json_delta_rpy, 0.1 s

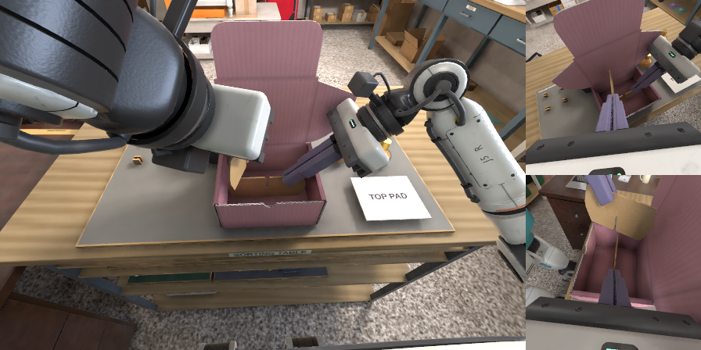R 418 -74 75, 1 68 -73, 100 -1 0, 2. L 387 18 190, 57 -20 -79, -35 -94 -1, 2. Base. Head -3 50. Camera 147 -4 414, 64 -4 -77, -6 -100 0

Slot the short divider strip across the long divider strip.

{"right": {"grip": 0.00}, "left": {"position": {"x": 3.0, "y": -13.4, "z": -7.0}, "rotation": {"roll": 0.0, "pitch": -0.1, "yaw": 6.0}, "grip": 0.00}}
